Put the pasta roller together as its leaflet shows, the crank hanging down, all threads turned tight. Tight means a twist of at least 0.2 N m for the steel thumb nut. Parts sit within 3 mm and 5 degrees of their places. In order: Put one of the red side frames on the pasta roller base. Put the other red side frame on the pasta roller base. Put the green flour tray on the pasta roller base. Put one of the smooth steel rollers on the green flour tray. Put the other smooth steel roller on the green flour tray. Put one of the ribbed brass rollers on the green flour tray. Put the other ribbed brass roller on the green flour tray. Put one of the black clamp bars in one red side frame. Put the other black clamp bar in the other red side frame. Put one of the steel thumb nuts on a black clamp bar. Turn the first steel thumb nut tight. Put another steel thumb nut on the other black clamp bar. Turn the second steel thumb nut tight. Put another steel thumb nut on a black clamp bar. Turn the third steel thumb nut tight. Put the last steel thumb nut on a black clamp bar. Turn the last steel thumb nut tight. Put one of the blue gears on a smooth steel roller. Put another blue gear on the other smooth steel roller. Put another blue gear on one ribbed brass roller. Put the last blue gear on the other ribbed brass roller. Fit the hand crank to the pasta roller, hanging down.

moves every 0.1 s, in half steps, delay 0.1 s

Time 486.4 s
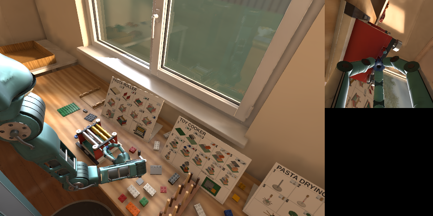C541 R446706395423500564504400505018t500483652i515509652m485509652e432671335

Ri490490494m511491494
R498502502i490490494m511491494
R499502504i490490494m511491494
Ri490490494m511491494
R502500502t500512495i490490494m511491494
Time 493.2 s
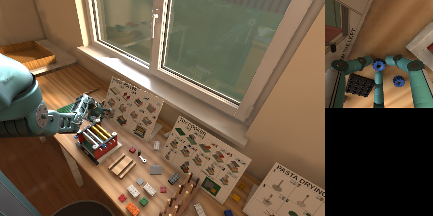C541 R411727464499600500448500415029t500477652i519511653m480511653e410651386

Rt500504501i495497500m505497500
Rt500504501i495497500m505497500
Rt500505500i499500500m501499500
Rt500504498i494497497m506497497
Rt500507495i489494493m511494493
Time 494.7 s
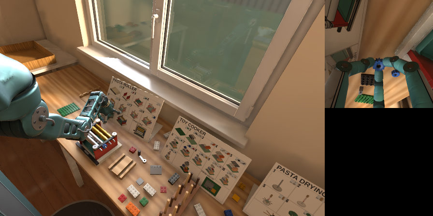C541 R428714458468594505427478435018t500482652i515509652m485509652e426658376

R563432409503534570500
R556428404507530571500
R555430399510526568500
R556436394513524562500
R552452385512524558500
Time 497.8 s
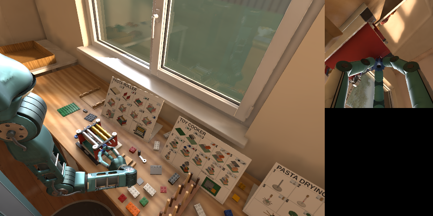C541 R442706389423500564477407471018t500482652i515509652m485509652e421672331

Rm514494493
R500502502m514494493
R502500502m514494493
R499498504m514494493
R497498505m514494493
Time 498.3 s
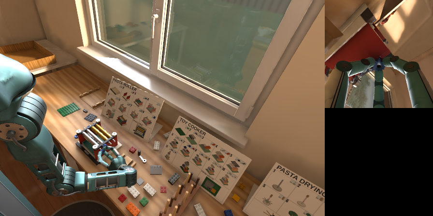C541 R441706390423500564477407471018t500482652i515509652m485509652e421672331

R495500505m514494493
R492500507m514494493
R490500508m514494493
R490500508m514494493
R492500507m514494493
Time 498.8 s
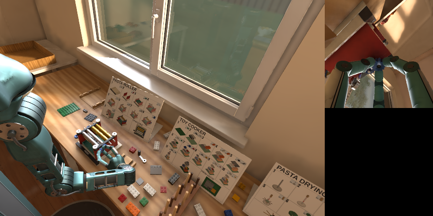C541 R440706391423500564477407471018t500482652i515509652m485509652e419672330

R492500507m514494493
R492500507m514494493
R495500505m514494493
Rm514494493
Rm514494493
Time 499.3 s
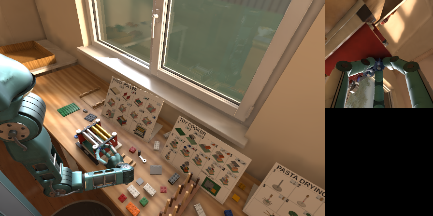C541 R438706393423500564477407471018t500482652i515509652m485509652e418672330

Rm514494493
Rm514494493
Rt500505498i492496496m507497497
Rt500499500i499500500m501500500
Ri501500500m499500500
Rt500499500i501501500m499501500
Rt500498500i502501500m498501500
Rt500497500i502501500m498501500
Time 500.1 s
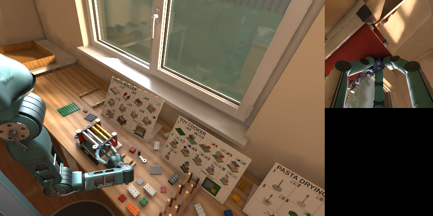C541 R438706393423500564477407471022t500480652i516510653m484509653e418672330

Rt500496500i504502500m496502500
Rt500499500i504502500m496502500
Ri504502500m496502500
hold
R505500495i502501500
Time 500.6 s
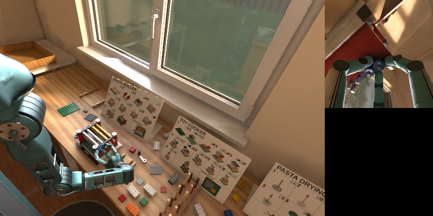C541 R438706393423500564477407471029t500478652i520512652m480512652e418672330

R515500487
R527496479t500499500
R535488473501498496500
R537468473500494490500t500498500i499500500
R535442481500486480500
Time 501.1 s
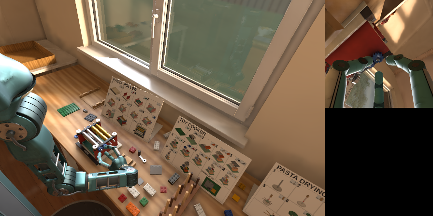C541 R445703387422502563474408471032t500477652i522513652m479512652e422672331

R520420504500478465500
R495406534498470452500
R470406561498464444500
R451414581499462440500
R442426596501464441500
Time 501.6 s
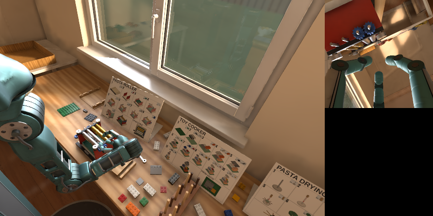C541 R443683395417536542448423462032t500476652i521512652m479512652e426671334

R438438603504468444500
R437450607506470444500
R434462606506470446500
R425478600501468447500
R419496587493468447500
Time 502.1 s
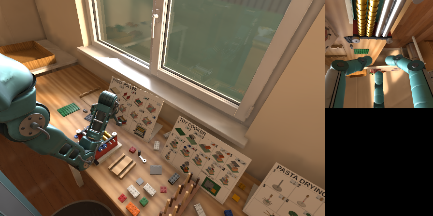C541 R427670422438575521430459441032t500476652i521512652m479512652e431667355

R419512578491468449500
R424526573494472454500
R431548571495474456500
R437570570497474456500
R447592564500476461500
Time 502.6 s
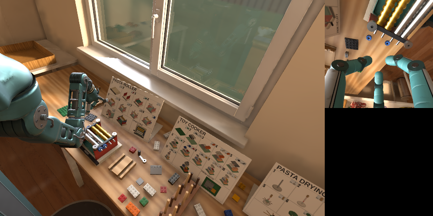C541 R406680444479598501438487422032t500476652i521512652m479512652e412659375

R458608552501482467500
R471614537501486476500
R483608521501490484500
R494596509502494492500
R499578504503496497500
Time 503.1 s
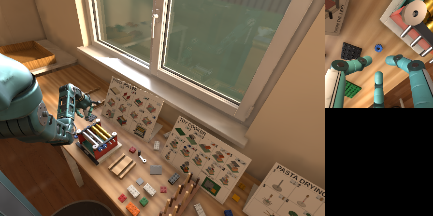C541 R398708453499600499448499415032t500476652i521512652m479512652e405658375

R502552500
R500524498
hold
hold
hold
hold
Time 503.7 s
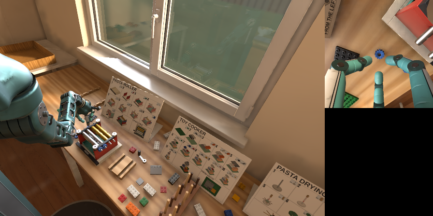C541 R398715453500600500448500414032t500476652i521512652m479512652e406659374

R502520500
R502540498500502498500
R502546498
R502542500500500500500
R500534500
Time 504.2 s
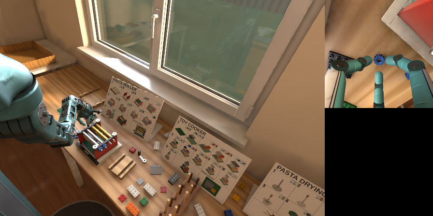C541 R399724453501600500448500415032t500476652i521512652m479512652e406659374

R500524498
R500512498
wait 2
Rt500502500i498499500m502499500
Rt500504500i496498500m504498500
hold
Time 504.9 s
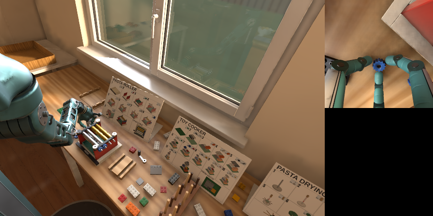C541 R399727453500600500448500415032t500476652i521512652m479512652e406659374

Rt500504500i496498500m504497500
Rt500504500i496498500m504497500
Rt500504500i496498500m504497500
Rt500499500i499500500m501499500
Rt500504498i494497497m506497497
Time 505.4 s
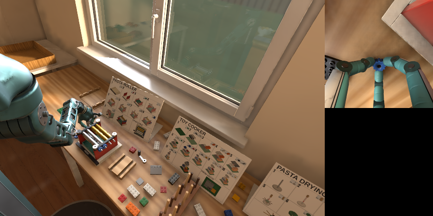C541 R399727453500600500448500415021t500481653i516509653m484509653e406659374

Rt500508496i489494494m511494494
Rt500511495i486492492m514492492
R500496502
R499484504t500509496
R502466509503504505500
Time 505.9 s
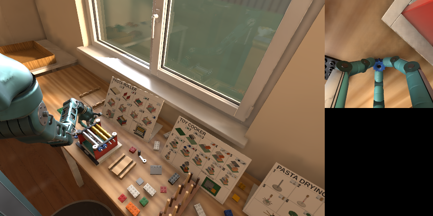C541 R399725453500600500448500415018t500483652i515509652m485509652e405658374

R510448529512514521500
R521434552520524537500
R542420560527532545500
R564414553527536547500
R585426531522536542500
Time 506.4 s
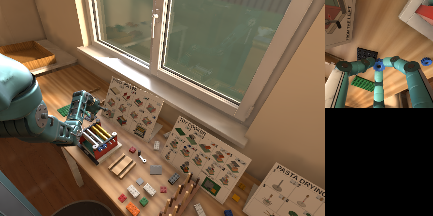C541 R407707466471593522430495429018t500483652i515509652m485509652e414659375

R599444507515534536500
R611468479505534532500
R618486458497534530500
R617500442494534529500
R614508431492534529500
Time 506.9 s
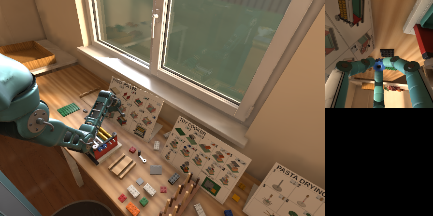C541 R436698460454581538415473454018t500483652i515509652m485509652e429662368

R606514421491534531500
R599516413488534534500
R589520405487532538500
R579524394489532543500
R560528386488532553500
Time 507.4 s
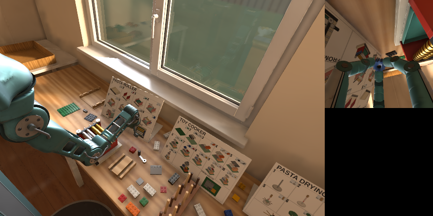C541 R462703436442567547420441485018t500483652i515509652m485509652e439665356

R539530380488532563500
R509524383491528570500
R483514394496524573500
R462506414501518572500
R453502432504512566500
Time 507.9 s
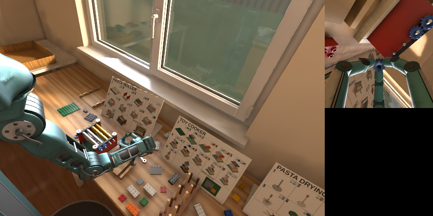C541 R462706407425525561472404504018t500483652i515509652m485509652e442667343

R454502451505506552500
R462502467504504538500
R477502483502502521500
hold
hold
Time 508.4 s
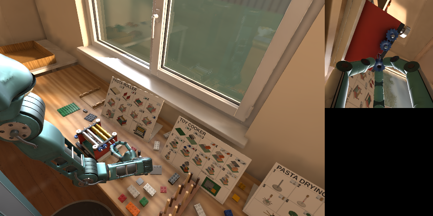C541 R454706399424500565502400502018t500483652i515509652m485509652e440668339

hold
R500500502
R495500503500498500500
R492502507
R492502507
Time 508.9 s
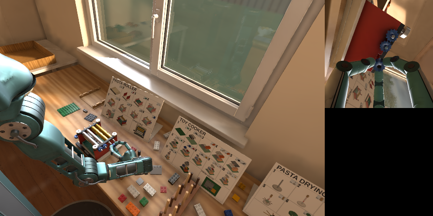C541 R454706399423500564502400502018t500483652i515509652m485509652e440668339

R492502507
R492502507
R495502505500498500500
R497500503
R499498504
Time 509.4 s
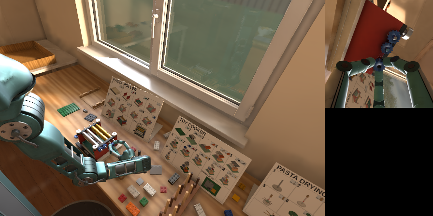C541 R452706401422500563502400502018t500483652i515509652m485509652e440668340

R498498502
R496498499
hold
R496500499
R496502501
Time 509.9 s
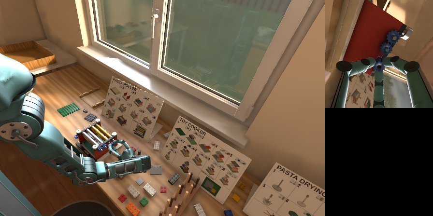C541 R451706401422500563502400502018t500483652i515509652m485509652e439668339

R498504502
R500502502
R502500502
R501500504
R499500504
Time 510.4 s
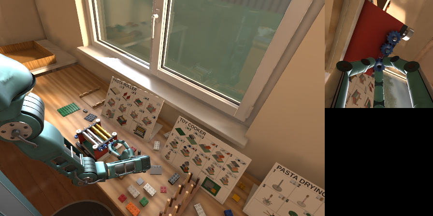C541 R451706402422500563502400502018t500483652i515509652m485509652e439669340

R495500505
R492500507i487491493m512493494
R490500506i487491493
R492500507i488491493
R492500507i488491493
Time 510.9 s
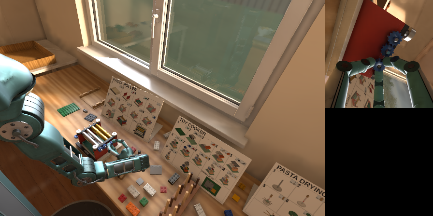C541 R449707403422500563502400502018t500483652i515509652m485509652e437669340

R492500507i488491493
R492500508i488491493
R492500507i488491493
Ri487491493
Ri487491493
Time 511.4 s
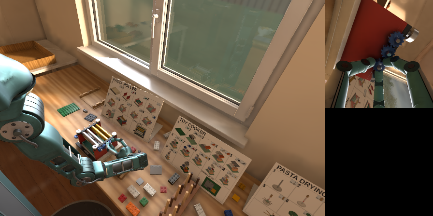C541 R447706405422500563502400502018t500483652i515509652m485509652e436669340

Ri488491493
Ri488491493
Rt500504498i494495497m506497497
R500498500t500499500i499500500m501500500
Ri501500500m499500500
Rt500499500i501501500m499501500
Rt500499500i501501500m498501500
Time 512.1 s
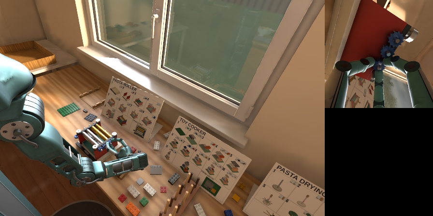C541 R448706404422500563502400502021t500481652i516509652m484509652e436669340

R498500502
R500500502
R502498498
R505498495i501501500
R510500490
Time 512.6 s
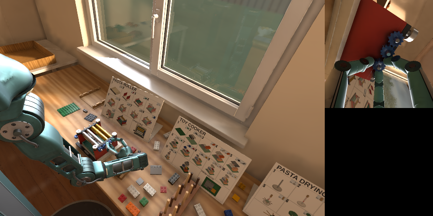C541 R448706404422500563502400502023t500480652i517510652m483510652e437669340

R518500485
R522502484
R517502487t500499500m499501500
hold
R500500498i501500500
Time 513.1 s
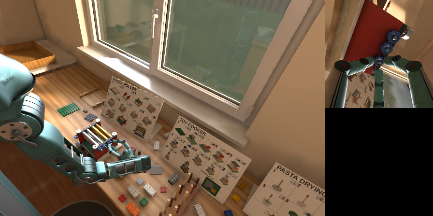C541 R452706401422500563502400502024t500480652i518510652m482510652e439668340

hold
hold
hold
hold
hold
